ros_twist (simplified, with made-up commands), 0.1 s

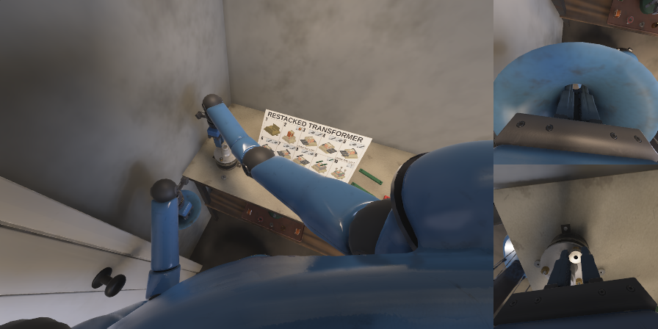R 681 -67 105, 0 0 -100, 82 -57 0, 22. L 400 146 53, 0 0 -100, -65 -76 0, 13. Base. Head -17 57. Camera 98 -20 798, 52 -16 -84, -30 -96 0

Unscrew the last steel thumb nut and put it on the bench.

right_twist: {linear: {x: 0.000, y: 0.000, z: 0.000}, angular: {x: 0.01, y: -0.01, z: 2.14}}
right_gripper: {position: 0.000}
left_twist: {linear: {x: 0.000, y: 0.000, z: 0.000}, angular: {x: 0.00, y: 0.00, z: 0.00}}
left_gripper: {position: 0.018}
cmd_vel: {linear: {x: 0.000, y: 0.000}, angular: {z: 0.00}}
head: {pan: 0.00, tilt: 0.00}
